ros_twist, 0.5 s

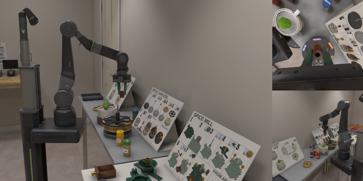R 435 -18 247, 0 1 -100, 98 -21 0, 27. Camera 474 -1651 641, 3 97 -22, 100 -3 2

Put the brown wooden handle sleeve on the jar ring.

twist: {linear: {x: -0.034, y: -0.134, z: 0.002}, angular: {x: -0.01, y: 0.01, z: 0.00}}
gripper: {position: 0.000}
